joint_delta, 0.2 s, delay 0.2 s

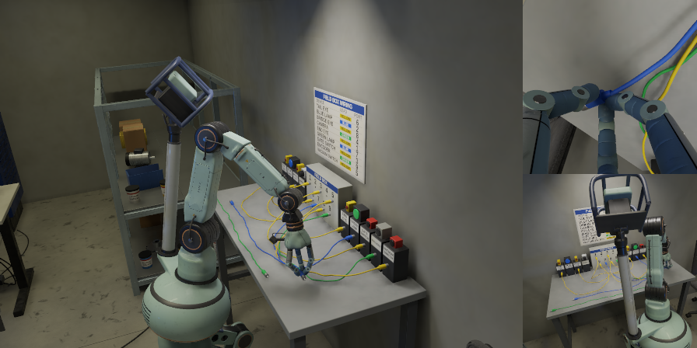R joints 49 -2 127 -3 38 -56, 215 -313 66, -1 -25 -97, 98 18 -6, 6, tips 0 -21 145, 0 3 144, -9 1 147. Torso joints 149. Base. Camera -453 -1409 937, 41 84 -37, 88 -46 -7

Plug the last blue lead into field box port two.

R368467461483556496526t500527484i470480467m540482462 B500500500
